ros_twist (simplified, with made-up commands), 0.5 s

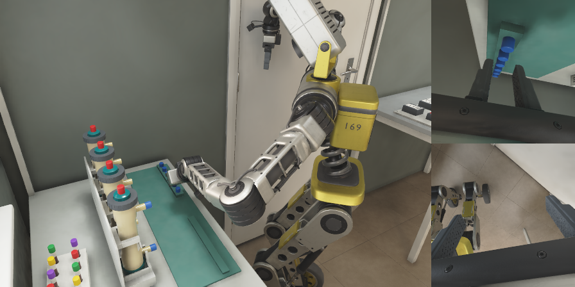R 275 -318 1156, 3 -7 -100, 13 -99 7, 110. L 475 180 827, 50 -50 -71, 70 71 0, 28. Base. Camera 39 1038 1503, 28 -83 -48, -94 -33 1

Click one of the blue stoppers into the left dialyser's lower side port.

right_twist: {linear: {x: 0.000, y: 0.000, z: 0.000}, angular: {x: 0.00, y: 0.00, z: 0.00}}
right_gripper: {position: 0.110}
left_twist: {linear: {x: 0.004, y: -0.001, z: -0.042}, angular: {x: 0.00, y: 0.00, z: 0.01}}
left_gripper: {position: 0.028}
cmd_vel: {linear: {x: 0.000, y: 0.000}, angular: {z: 0.000}}
